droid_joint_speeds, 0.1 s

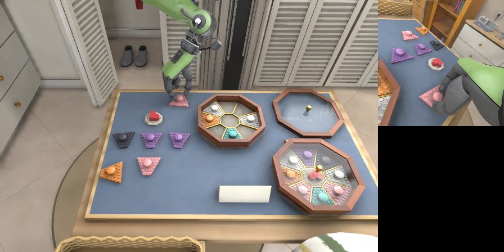R joints -45 50 130 -88 129, 223 -407 42, 17 4 -99, 0 -100 -4, 15, tips 15 26 124, 15 67 126, 7 44 74, -10 40 66. Torso joints 737. Base. Camera 795 -650 604, -59 29 -75, 43 90 1

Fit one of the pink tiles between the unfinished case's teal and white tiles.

[0.00, -0.02, -0.06, 0.08, 0.00, 0.90, 0.001, 0.019, 0.000, 0.000, -0.024, 0.000, 0.000, 0.000, 0.000, 0.000, 0.000, 0.000, 0.000, 0.000, 0.000, 0.00]
